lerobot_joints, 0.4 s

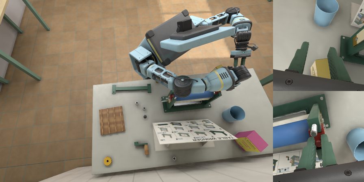R joints 137 -1 -90 66 -71 97 98, 510 57 1113, 1 0 -100, 50 87 0, 11. L joints 136 81 -89 131 -93 57 25, 479 283 1126, 66 -38 -64, -50 -87 0, 36. Torso joints 418. Base. Camera 473 -591 1962, -31 21 -93, 59 81 -2
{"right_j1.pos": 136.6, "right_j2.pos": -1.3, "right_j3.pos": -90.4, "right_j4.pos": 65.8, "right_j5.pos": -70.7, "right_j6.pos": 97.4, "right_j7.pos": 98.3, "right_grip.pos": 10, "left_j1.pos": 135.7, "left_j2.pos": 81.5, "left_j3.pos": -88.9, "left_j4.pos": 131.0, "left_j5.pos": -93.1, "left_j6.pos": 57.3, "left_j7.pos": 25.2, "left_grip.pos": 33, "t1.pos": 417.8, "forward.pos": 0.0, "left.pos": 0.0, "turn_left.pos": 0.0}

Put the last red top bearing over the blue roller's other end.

{"right_j1.pos": 133.9, "right_j2.pos": -0.4, "right_j3.pos": -92.0, "right_j4.pos": 69.0, "right_j5.pos": -72.4, "right_j6.pos": 94.4, "right_j7.pos": 99.8, "right_grip.pos": 7, "left_j1.pos": 135.7, "left_j2.pos": 81.5, "left_j3.pos": -88.9, "left_j4.pos": 131.0, "left_j5.pos": -93.1, "left_j6.pos": 57.3, "left_j7.pos": 25.2, "left_grip.pos": 33, "t1.pos": 417.8, "forward.pos": 0.0, "left.pos": -0.1, "turn_left.pos": 0.0}
